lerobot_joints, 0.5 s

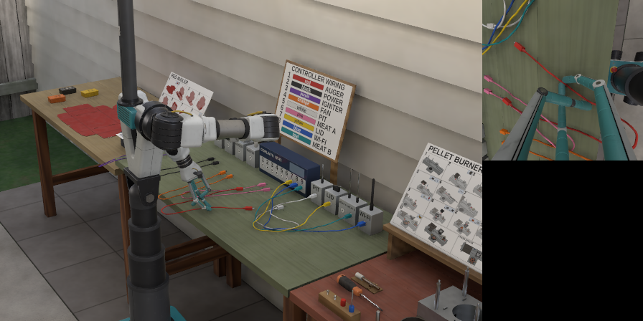R joints 83 4 -113 130 -121 100 156, 271 -13 16, 38 -18 -91, -81 40 -42, 32, tips 0 53 154, 9 1 199, -5 1 199. Torso joints 415. Base. Camera -908 -2318 1330, 46 80 -40, 87 -50 0
{"j1.pos": 83.0, "j2.pos": 3.7, "j3.pos": -113.1, "j4.pos": 129.7, "j5.pos": -121.5, "j6.pos": 100.2, "j7.pos": 156.2, "grip.pos": 18, "thumb_x.pos": 0.0, "thumb_y.pos": 53.2, "thumb_z.pos": 154.5, "index_x.pos": 8.8, "index_y.pos": 0.9, "index_z.pos": 199.2, "middle_x.pos": -4.5, "middle_y.pos": 0.6, "middle_z.pos": 199.5, "t1.pos": 415.4, "forward.pos": 0.0, "left.pos": 0.0, "turn_left.pos": 0.0}

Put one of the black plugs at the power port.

{"j1.pos": 83.0, "j2.pos": 3.7, "j3.pos": -113.1, "j4.pos": 129.7, "j5.pos": -121.5, "j6.pos": 100.2, "j7.pos": 156.2, "grip.pos": 27, "thumb_x.pos": 0.0, "thumb_y.pos": 53.1, "thumb_z.pos": 154.5, "index_x.pos": 15.8, "index_y.pos": 8.7, "index_z.pos": 199.2, "middle_x.pos": -14.9, "middle_y.pos": 8.7, "middle_z.pos": 199.4, "t1.pos": 415.4, "forward.pos": 0.0, "left.pos": 0.0, "turn_left.pos": 0.0}
